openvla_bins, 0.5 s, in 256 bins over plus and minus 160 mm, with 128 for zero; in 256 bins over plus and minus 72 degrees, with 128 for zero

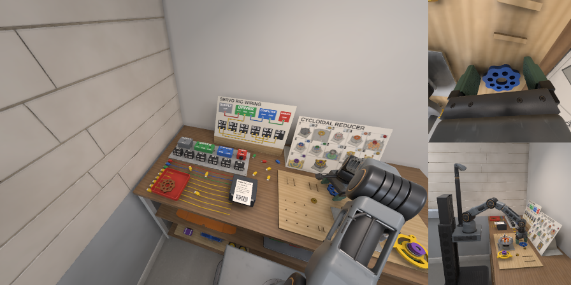R 584 236 737, 0 74 67, -6 -67 74, 83. Base. Head 18 42. Camera 697, 0 -74 -67

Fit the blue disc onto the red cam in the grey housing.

128 129 130 128 128 128 218 128 128 128 128 128
